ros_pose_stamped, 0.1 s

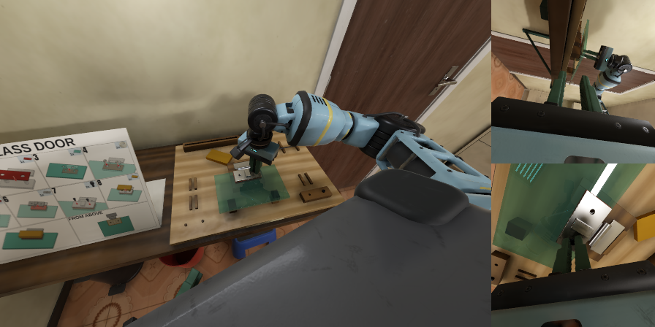R 459 -225 946, 3 3 -100, 85 52 4, 8. L 269 45 886, 64 -77 0, 1 1 100, 24. Base. Head -27 48. Camera 158 -36 1365, 60 -30 -74, -45 -89 0
right_pose: {position: {x: 0.4589, y: -0.2247, z: 0.9456}, orientation: {x: 0.488, y: 0.872, z: 0.019, w: 0.006}}
right_gripper: {position: 0.0076}
left_pose: {position: {x: 0.2690, y: 0.0445, z: 0.8859}, orientation: {x: 0.663, y: 0.243, z: 0.237, w: 0.667}}
left_gripper: {position: 0.0238}
base: {forward: 0.0000, left: 0.0000, turn_left: 0.000}
head: {pan: -0.470, tilt: 0.836}

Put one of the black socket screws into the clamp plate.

right_pose: {position: {x: 0.4555, y: -0.2234, z: 0.9436}, orientation: {x: 0.487, y: 0.873, z: 0.017, w: 0.002}}
right_gripper: {position: 0.0003}
left_pose: {position: {x: 0.2685, y: 0.0447, z: 0.8861}, orientation: {x: 0.663, y: 0.243, z: 0.237, w: 0.668}}
base: {forward: -0.0001, left: 0.0000, turn_left: 0.000}
head: {pan: -0.468, tilt: 0.836}
